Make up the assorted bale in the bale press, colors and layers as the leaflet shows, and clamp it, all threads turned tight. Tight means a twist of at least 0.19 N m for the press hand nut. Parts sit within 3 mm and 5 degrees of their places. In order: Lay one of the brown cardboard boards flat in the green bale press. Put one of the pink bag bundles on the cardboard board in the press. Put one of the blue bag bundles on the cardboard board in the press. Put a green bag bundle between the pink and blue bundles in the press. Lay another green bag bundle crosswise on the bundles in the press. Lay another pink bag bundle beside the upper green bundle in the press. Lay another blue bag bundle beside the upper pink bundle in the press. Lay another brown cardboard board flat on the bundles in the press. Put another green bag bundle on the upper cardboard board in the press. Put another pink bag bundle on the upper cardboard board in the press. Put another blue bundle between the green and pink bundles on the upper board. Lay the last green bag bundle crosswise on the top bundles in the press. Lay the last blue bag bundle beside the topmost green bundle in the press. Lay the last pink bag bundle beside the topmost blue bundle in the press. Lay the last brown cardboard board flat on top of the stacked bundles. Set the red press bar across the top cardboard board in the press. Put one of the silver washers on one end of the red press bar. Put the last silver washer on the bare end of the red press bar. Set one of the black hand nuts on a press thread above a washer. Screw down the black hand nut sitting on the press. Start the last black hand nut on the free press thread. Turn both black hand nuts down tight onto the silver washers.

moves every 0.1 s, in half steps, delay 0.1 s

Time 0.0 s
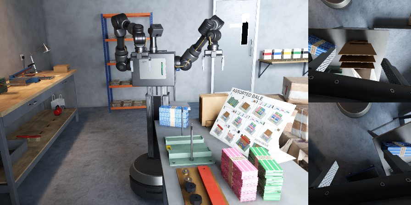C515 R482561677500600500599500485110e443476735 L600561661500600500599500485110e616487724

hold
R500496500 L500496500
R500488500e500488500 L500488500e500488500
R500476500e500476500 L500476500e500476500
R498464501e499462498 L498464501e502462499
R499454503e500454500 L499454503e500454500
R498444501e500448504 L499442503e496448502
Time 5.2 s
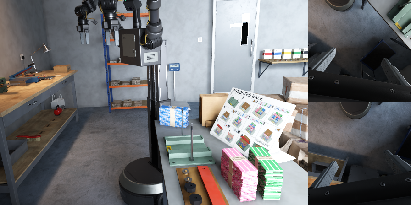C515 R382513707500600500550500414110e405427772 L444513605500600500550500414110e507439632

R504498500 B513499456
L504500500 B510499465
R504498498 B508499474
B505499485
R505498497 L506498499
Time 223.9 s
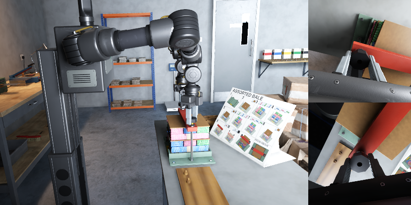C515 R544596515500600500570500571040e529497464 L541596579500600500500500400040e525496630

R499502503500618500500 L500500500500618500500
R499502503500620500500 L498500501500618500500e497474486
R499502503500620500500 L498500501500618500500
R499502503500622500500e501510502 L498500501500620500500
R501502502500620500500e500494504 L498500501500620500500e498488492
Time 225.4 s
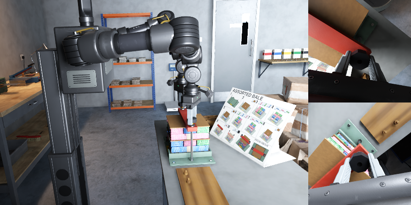C515 R544596515500600500446500416040e529502462 L541596579500600500464500593040e524485622

R498502501500620500500
R498502501500620500500e500506496
R498502501500620500500e500496500
R498502501500618500500e500492500
R498502501500620500500
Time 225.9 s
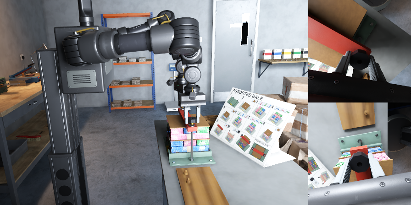C515 R544596515500600500400500499040e529502462 L541596579500600500465500594040e524484622

R498502501500618500500e500496500
R498502501500618500500
R498502501500618500500e500502500
R498502501500612500500
R498502501500574500500
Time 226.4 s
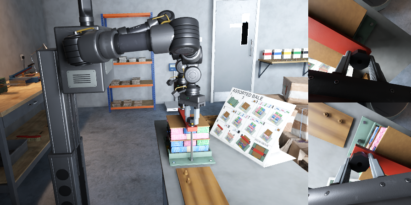C515 R544596515500600500443500582040e529502462 L541596579500600500465500594040e524484622

R498502501500534500500
hold
hold
R498502501500500500510 L498498501500500500510
hold
hold
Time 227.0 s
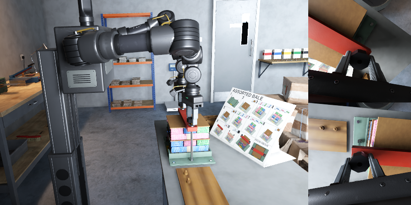C515 R544596515500600500465500594040e529503462 L541596579500600500465500594040e524484622

L500498500
R500498500500492500500 L502500499500492500500
R500498500500456500500 L502500499500456500500
R502498499500416500500 L500500500500414500500
R501498502500388500500e500478504 L500500500500388500500
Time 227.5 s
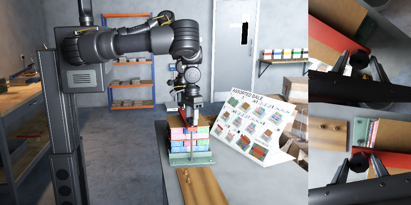C515 R544597515500600500456500590050e530503462 L541596579500600500456500590050e524485622

R501498502500382500500 L498502501500382500500
R498500501500382500500 L500500500500382500500
R500500500500382500500e499478507 L500500500500382500500
R500500500500380500500 L500500500500382500500
R500500500500382500500 L499500498500382500500
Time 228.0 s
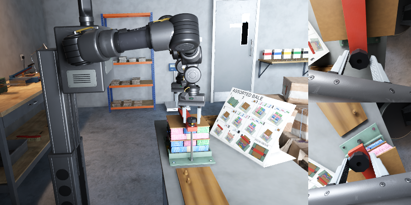C515 R544596515500600500401500517050e529499464 L541596579500600500401500517050e525491627

R500498500500382500500e498476505 L500500500500382500500
R500498500500382500500 L500500500500382500500
R500500500500382500500 L498500501500382500500e502518508
R498500501500382500500 L500500500500380500500
R500500500500382500500 L500500500500382500500
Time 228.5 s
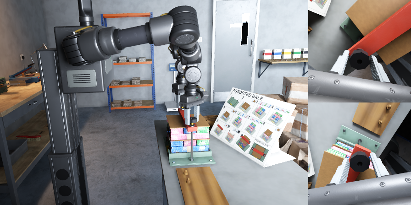C515 R544596515500600500432500427050e529494466 L541596579500600500431500427050e525497630

R500500500500380500500e497476513 L500500500500382500500
R500500500500382500500 L500500500500382500500
R498500501500382500500e499494503 L500500500500380500500
R500498500500382500500 L498500501501380502500e501512502
R499500498501382502500e500504496 L498500501501382502500e500494496
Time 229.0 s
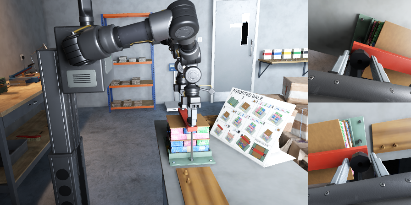C515 R544596516500600500522500403050e529490469 L541596579500600500523499403050e526502633

R501500497500382500500e500504496 L501500497500384500500
R499500498500382500500 L499500498500382500500e500502500
R500498500500380500500e500498500 L498500501500382500500e499498498
R499498503500382500500 L501498502500382500500
R498500501500382500500 L500500500500382500500e500502500
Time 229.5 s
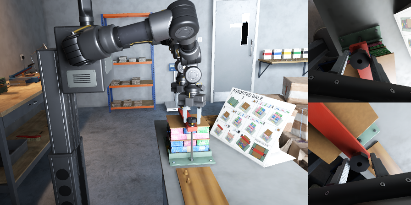C515 R544596515500600500594500465050e529490469 L541596579500600500593500465050e526502633

R500500500500382500500e501504497 L500500500500382500500e499496498
R500500500500382500500 L500500500500382500500
R500500500500382500500 L500498500500380500500e500500500
R499500498500380500500 L497502499500380500500e500498500
R498500501500388500500 L500498500500388500500
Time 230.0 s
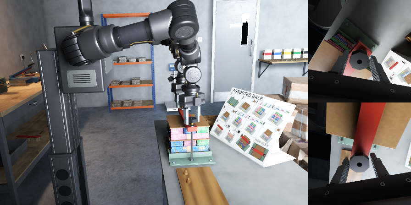C515 R544596515500600500582500557050e529489469 L541596579500600500582500558050e526503633

R500498500500426500500 L498500501500426500500
R500500500500466500500
L500500500500494500500
hold
hold
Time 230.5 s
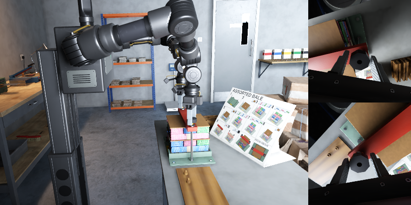C515 R544596515500600500541500591050e528487471 L541596579500600500541500591050e526503633

hold
R498498501500500500485 L500500500500500500485
hold
R500500500
hold
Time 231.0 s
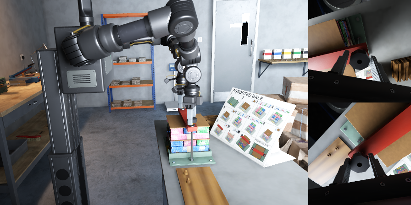C515 R544596515500600500541500591040e528487471 L541596579500600500541500591043e526503633

hold
hold
R500500500500508500492 L500500500500508500492
R501500502500544500500 L500500500500544500500e500486496
R503500501500586500500 L500500500500584500500
R502500499500612500500 L500500500500610500500
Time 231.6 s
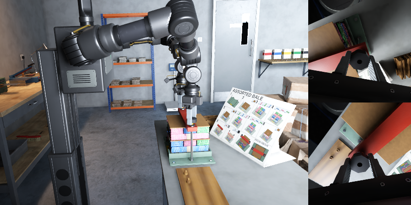C515 R544596515500600500556500583040e528487470 L541596579500600500556500583040e526502632

R500500500500618500500 L500500500500616500500e498474492
R500500500500618500500 L500500500500618500500
R500500500500618500500 L500500500500618500500
R500500500500618500500 L500500500500618500500
R500500500500620500500 L500500500500620500500e498476487
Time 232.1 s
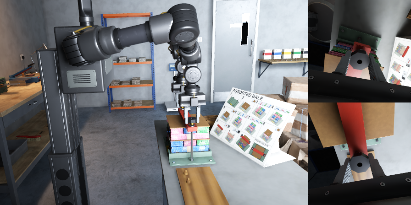C515 R544596516500600500600500501040e529493467 L541596579500600500600500501040e526497630

R500500500500618500500 L498500501500618500500
R497500499500618500500e501514493 L498500501500618500500
R497500499500618500500 L498500501500618500500
R497500499500618500500 L498500501500620500500e497476481
R498500501500620500500 L498500501500620500500
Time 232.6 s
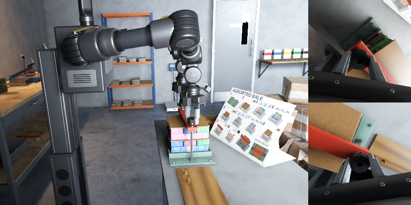C515 R545596515500600500557500418040e529497464 L541597579500600500557500418040e525492628

R498500501500620500500 L498500501500620500500e498486487
R498500501500620500500 L498500501500620500500e499496498
R496500502500618500500 L498500501500618500500
R496500502500618500500e501506497 L498500501500618500500e500502500
R496500502500618500500e500494500 L498500501500618500500
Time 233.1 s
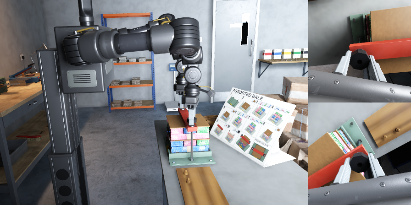C515 R545597515500600500462500407040e529502462 L541597579500600500462500407040e525488625

R497500504500618500500 L498500501500618500500e501504502
R497500504500618500500e500506500 L498500501500618500500e501502502
R497500504500618500500e501500502 L498500501500618500500
R497500504500620500500e501498502 L498500501500620500500e500500500
R499500503500620500500 L498500501500620500500
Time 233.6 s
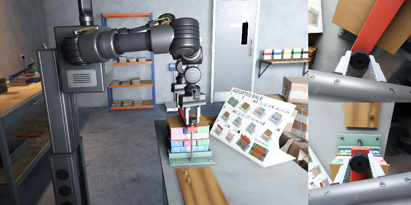C515 R544597515500600500402500480040e529502462 L541597579500600500402500479040e525488625

R499500503500618500500e499498503 L500500500500618500500e502510508
R500500504500618500500e501494506 L500500500500618500500
R500500504500618500500 L500500500500620500500
R500500504500620500500 L500500500500620500500
R502500504500612500500e501500502 L500500500500612500500
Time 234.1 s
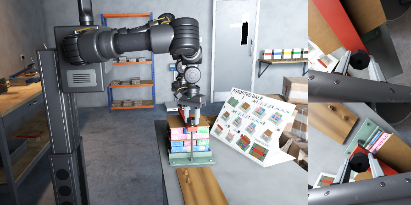C515 R544597515500600500429500570040e530502462 L541597579500600500429500570040e525488624

R502500504500576500500 L500500500500576500500
Re500484504
hold
R501500502500500500500
hold
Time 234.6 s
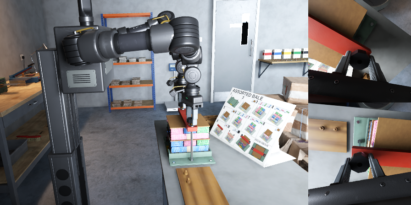C515 R544597515500600500465500594040e530502462 L541597579500600500465500594040e524485622

hold
R501500502500500500510 L500500500500500500510
hold
hold
hold
R500500500500476500500 L498498501500476500500
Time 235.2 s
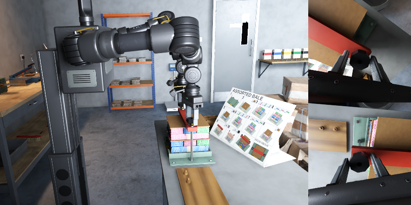C515 R544597515500600500465500594050e530502463 L541597579500600500465500594050e524485622

R500500500500434500500 L498498501500436500500
R500500500500398500500 L498500501500400500500
R501500502500384500500e500480509 L501502502500384500500
R500500500500382500500 L501500502499380498500
R500498500500380500500 L500500500499380498500
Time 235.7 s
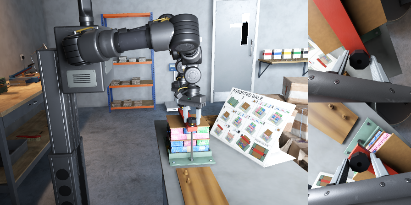C515 R545597515500600500416500554050e530500464 L541597579500600500415500553050e525489625

R497500499500382500500e498474510 L500500500500382500500
R500498500500382500500 L499500498500382500500
R500500500500382500500 L500498500500382500500
R501500502500382500500 L500500500500382500500e502518513
R500500500500380500500 L500500500500382500500
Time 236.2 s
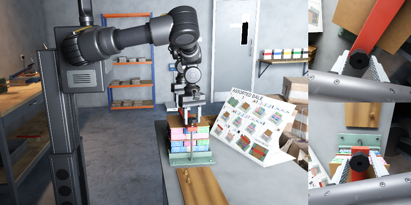C515 R544597515500600500409500460050e529494466 L541597579500600500409500459050e525495629

R500498500500380500500e497476513 L500500500500382500500
R499498498500382500500 L498500501500382500500
R498500501500382500500e500496504 L500500500500380500500
R498500501500382500500 L500500500500382500500
R500500500500380500500 L499500498500380500500
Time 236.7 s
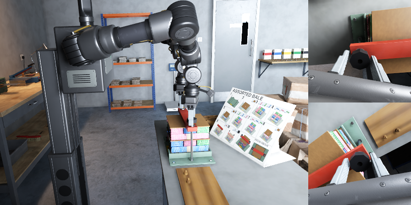C515 R544597516500600500483500401050e529490469 L541597579500600500483500401050e526500632

R501500497500380500500e499500498 L500500500500382500500e500514504
R500500500501382502500 L500500500500382500500e500498496
R498500501501384502500e500502496 L500500500500382500500
R500498500500382500500e501502497 L499498498500382500500e500502500
R500500500500382500500 L498500501500382500500e500498496
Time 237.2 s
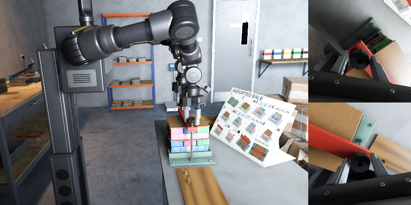C515 R544597515500600500572500431050e529490469 L541597579500600500573500431050e526502633

R500500500500380500500e501502497 L500500500500380500500e498494496
R500500500500382500500 L500500500500382500500e500496496
R500500500500382500500e499498498 L500500500500382500500e501496497
R500498500500382500500e500504496 L500498500500382500500
R498500501500382500500 L498500501500382500500e500502500
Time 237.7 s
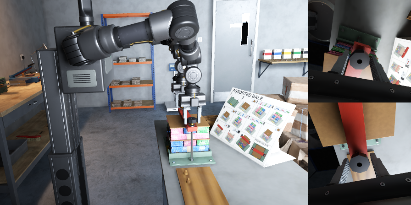C515 R545597515500600500597500522050e529490469 L541597579500600500597500522050e526502632

R499500498500382500500 L498500501500382500500e500498500
R500500500500382500500 L500500500500382500500
R500500500500406500500 L500500500498406501500e500508504
R498500501500448500500 L500500500498448501500
R500498500500482500500 L500498500500482500500
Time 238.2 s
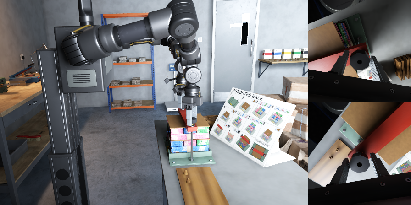C515 R544597515500600500544500590050e529488470 L541597579500600500544500590050e526503633

hold
hold
R500500500 L500500500
hold
R498500501500500500485 L500500500500500500485
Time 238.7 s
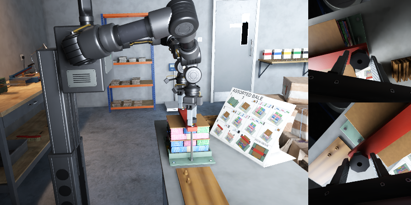C515 R544597515500600500541500591050e529487470 L541597579500600500541500591050e526503632

hold
R500500500
hold
hold
R501500502500500500492
R501500502500524500500 L500500500500524500492
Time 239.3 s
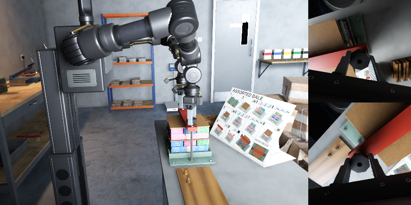C515 R544597515500600500541500591040e529487471 L541597579500600500541500591040e526503632

R501500502500566500500 L500500500500566500500
R500500500500600500500 L500500500500602500500
R500500500500616500500 L500500500500616500500e499476489
R500500500500618500500 L500500500500618500500
R500500500500620500500 L500500500500618500500
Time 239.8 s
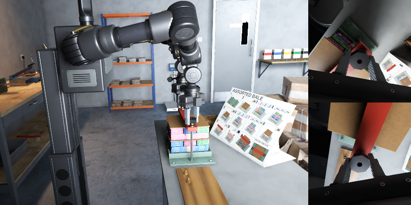C515 R544597515500600500588500548040e529491468 L541597579500600500588500548040e526501632

R500500500500620500500 L500500500500618500500e498478492
R500500500500620500500 L500500500500618500500
R500500500500618500500e501520488 L500500500500620500500
R498500501500618500500 L500500500500620500500
R498500501500618500500 L500500500500618500500e497474486
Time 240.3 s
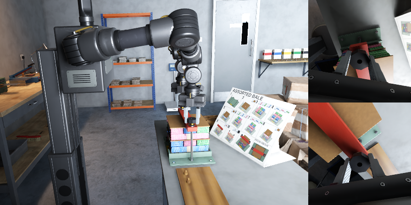C515 R544597515500600500589500454040e529496465 L541597579500600500588500453040e525495629

R498500501500620500500 L500500500500618500500
R498500501500620500500e500514491 L500500500500618500500
R498500501500620500500 L500500500500620500500
R498500501500618500500 L500500500500620500500e499490489
R498500501500618500500 L500500500500620500500
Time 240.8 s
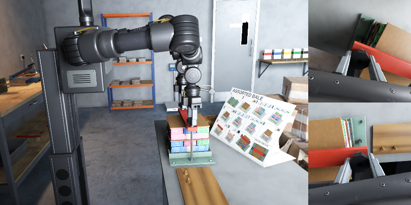C515 R545597515500600500510500401040e529501463 L541597579500600500510500401040e525490626

R498500501500618500500e502510499 L500500500500618500500e500500496
R498500501500620500500e500496504 L500500500500618500500e501504502
R498500501500618500500 L500500500500618500500
R499500503500620500500e501500502 L500500500500620500500e500500500
R499500503500620500500e501498506 L500500500500620500500
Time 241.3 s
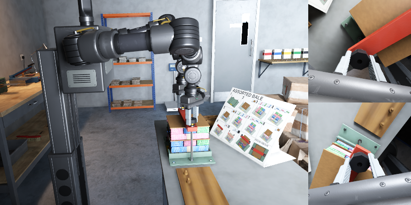C515 R545597515500600500423500436040e529502462 L541597579500600500423500436040e525489625

R499500503500618500500 L500500500500618500500e501504502
R499500503500618500500e500506500 L500500500500618500500e501504502
R499500503500618500500e501496506 L500500500500618500500
R499500503500618500500 L500500500500620500500e500500500
R499500503500620500500e501506502 L500500500500620500500
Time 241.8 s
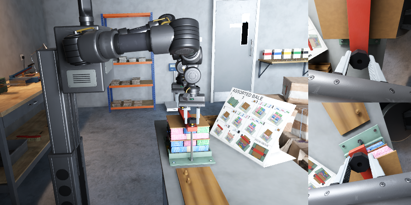C515 R544597515500600500404500528040e530503462 L541597579500600500404500528040e525489625

R499500503500618500500e500496500 L500500500500618500500
R499500503500620500500e500494504 L500500500500620500500
R501500502500596500500 L500500500500596500500
R501500502500554500500 L500500500500552500500
L500500500500518500500
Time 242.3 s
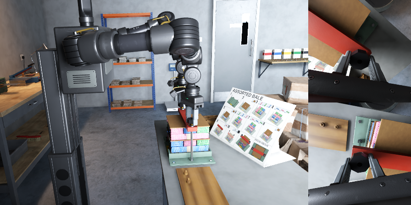C515 R544597515500600500461500592040e530503462 L541597579500600500462500592040e524486622

hold
hold
R501500502500498500510 L500500500500500500510
hold
hold
hold
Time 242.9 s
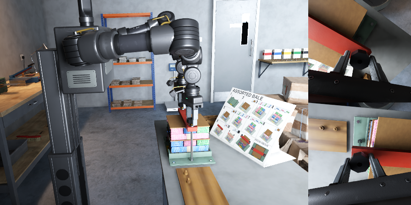C515 R544597515500600500465500594049e530503462 L541597579500600500465500594050e524486622

R500500500500492500500 L499500503500492500500
R498500501500456500500 L498500501500456500500
R498500501500416500500e500482504 L498500501500416500500
R500500500500390500500 L500500500500388500500
R500500500500382500500 L501500502499382498500
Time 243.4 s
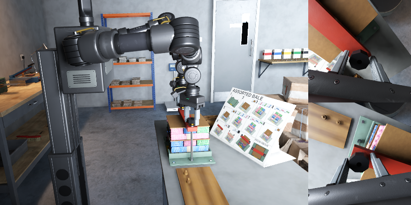C515 R544597515500600500434500576050e530502463 L541597579500600500435500576050e524487624

R500500500500382500500e499478507 L500500500500382500500
R500498500500382500500 L500500500500382500500
R499498498500380500500 L500500500500380500500
R499500498500380500500 L500500500500382500500
R500500500500382500500e499478512 L500500500500382500500
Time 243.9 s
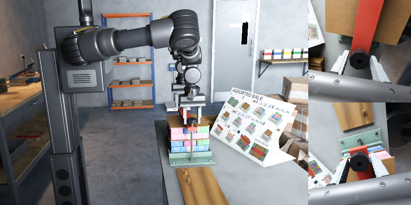C515 R544597515500600500401500487050e529497465 L541597579500600500401500487050e525493628

R500500500500382500500 L500500500500382500500
R501498502500382500500 L500500500500380500500
R498500501500382500500e498478514 L498500501500382500500
R500498500500382500500 L500500500500382500500
R499500498500382500500e500492504 L500500500500382500500e498516505
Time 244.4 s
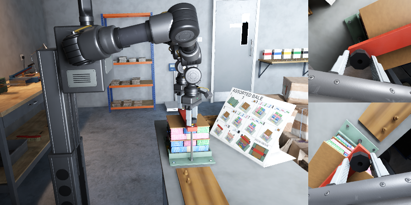C515 R544597515500600500455500410050e529492467 L541597579500600500456500410050e526499631

R500500500500382500500 L499500498500382500500
R500500500500382500500e500500500 L499500498500382500500e501512502
R500498500500382500500e501504497 L499500498500382500500e499500498
R498500501500382500500 L501500502500382500500
R500500500500382500500 L498498501500382500500e500502500
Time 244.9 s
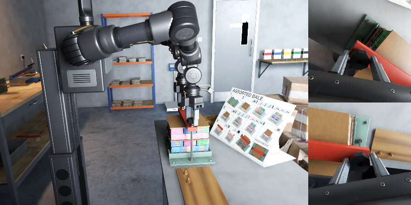C515 R544597516500600500550500413050e529491468 L541597579500600500550500413050e526502633

R500500500500382500500e500500500 L498500501501382502500e501496497
R500498500500382500500 L500500500500382500500
R499500498500382500500e499506494 L500500500500382500500e502504499
R499500498500382500500 L499498498500382500500e500498500
R500500500500382500500e500500500 L500498500500382500500
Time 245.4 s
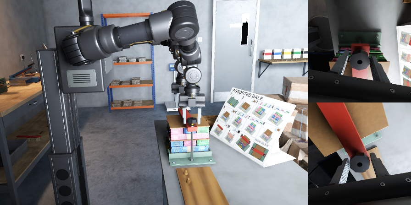C515 R544597515500600500600500493050e529490469 L541597579500600500600500493050e526503633

R498500501500382500500e500506496 L500500500500382500500e500502500
R498500501500380500500 L500502500500380500500e500494500
R500500500500380500500 L500500500500382500500
R502498499500388500500 L500498500500388500500
R500500500500426500500 L498500501500426500500
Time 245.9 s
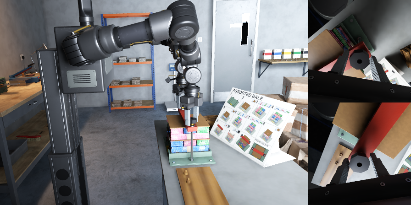C515 R544597515500600500561500579050e529490469 L541597579500600500562500579050e526502632

L500500500498464501500
hold
R500500500500500500500 L500500500500500500500
hold
R499498498500500500485 L499500498500502500485
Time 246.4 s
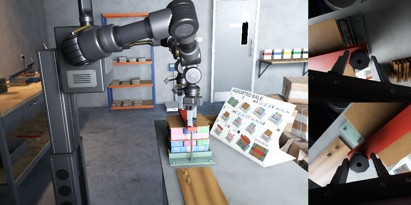C515 R544597516500600500541500591050e529488470 L541597579500600500541500591050e526505633

hold
hold
hold
hold
R500500500500500500492
R500500500500524500500 L498498501500524500492e500488496
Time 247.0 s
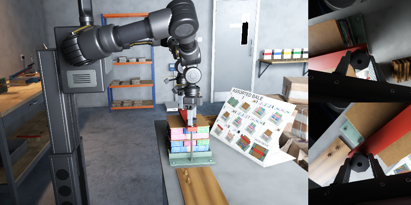C515 R544597515500600500541500591040e529488470 L541597579500600500541500591040e526505633

R500500500500564500500 L498500501500564500500
R500500500500600500500 L500500500500600500500
R500500500500616500500 L500500500500616500500e499476489
R500500500500620500500 L500500500500620500500
R500500500500620500500 L500500500500620500500
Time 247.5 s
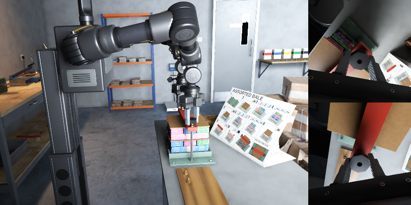C515 R544597515500600500588500548040e529491468 L541597579500600500588500548040e526501632

R500500500500618500500 L500500500500618500500
R500500500500618500500 L500500500500618500500e499478489
R500500500500618500500 L500500500500618500500
R498500501500618500500 L500500500500618500500
R498500501500620500500e500516491 L500500500499620498500e497474486
